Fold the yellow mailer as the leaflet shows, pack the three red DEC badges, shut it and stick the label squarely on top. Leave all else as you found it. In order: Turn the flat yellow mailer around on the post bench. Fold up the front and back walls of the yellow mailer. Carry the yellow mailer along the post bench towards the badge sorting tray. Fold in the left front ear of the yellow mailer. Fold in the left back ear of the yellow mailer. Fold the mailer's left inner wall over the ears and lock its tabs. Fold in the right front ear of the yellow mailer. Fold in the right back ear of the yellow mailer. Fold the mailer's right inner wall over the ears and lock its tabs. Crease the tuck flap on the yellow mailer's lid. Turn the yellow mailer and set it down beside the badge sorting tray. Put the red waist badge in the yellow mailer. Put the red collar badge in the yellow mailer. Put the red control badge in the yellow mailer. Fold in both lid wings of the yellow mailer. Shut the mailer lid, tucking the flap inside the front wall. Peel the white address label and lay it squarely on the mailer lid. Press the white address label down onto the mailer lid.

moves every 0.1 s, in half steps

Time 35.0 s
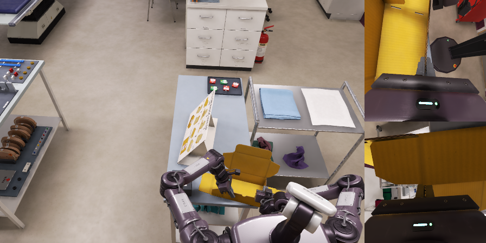C547 R612826434522551583403499526002e675750391 L569831424548583472474483405003e490746390

hold
hold
Re499510499 L501500499503500500500
R501508499499500499500
hold
hold
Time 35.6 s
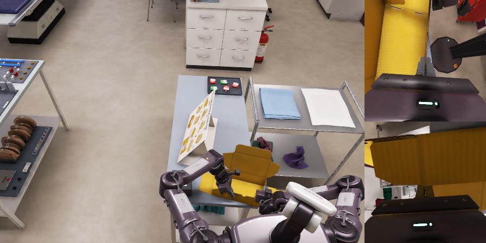C547 R612826434523550583404500527002e675751390 L569831424548583473474484405003e489746389

hold
R500508500499498499500 L501500499503500500500
hold
hold
R501508499
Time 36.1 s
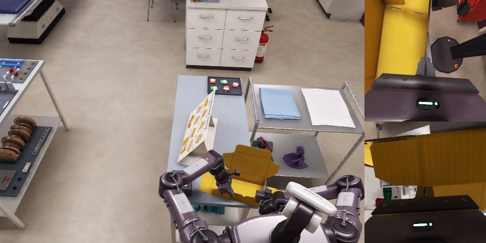C547 R612826434523550584404500526002e674751391 L569831423548584474474485405003e489746389

hold
R500510500500498500500
L501500499503500500500
R500508500
hold
